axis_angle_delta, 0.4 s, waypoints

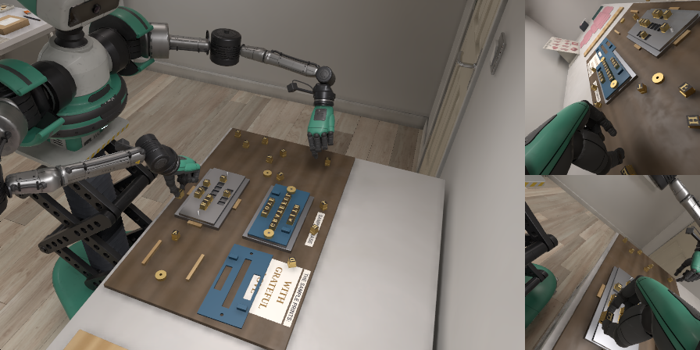R 378 -84 89, -1 -1 -100, 4 100 -1, 3, tips 15 34 124, 16 60 125, 7 45 63, -10 43 56, -22 41 51. L 667 242 79, 17 1 -98, -5 100 0, 11, tips 15 -29 124, 15 -65 126, 7 -43 74, -10 -40 66, -22 -39 60. Base. Camera 859 -797 832, -26 73 -63, 93 36 3

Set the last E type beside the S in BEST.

right position: 0.8 3.4 -0.1; rotation: 0.00 -0.01 -1.00 34.8; gripper: 0.0; thumb: 0.1 1.0 -0.3; index: 0.2 -1.0 -0.3; middle: 0.0 -0.1 0.0; ring: 0.0 -0.1 0.0; little: 0.0 0.0 0.0
left position: 3.2 3.6 -1.3; rotation: 0.01 -0.15 0.99 14.0; gripper: 1.0; thumb: 0.0 0.0 0.0; index: 0.0 0.0 0.0; middle: 0.0 0.0 0.0; ring: 0.0 0.0 -0.1; little: 0.0 0.0 0.0
base: 0.0 0.0 0.0
